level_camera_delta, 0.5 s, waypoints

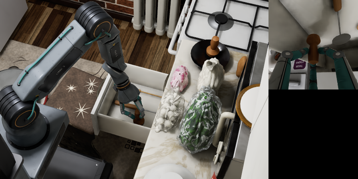R 1 1567 889, 37 84 -39, 92 -27 28, 28, tips 0 -22 146, 20 12 146, -18 10 145. Camera 1703, -1 84 54, 100 1 0

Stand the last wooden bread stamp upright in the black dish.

R538303556503476503485t500509496i490492495m507496497
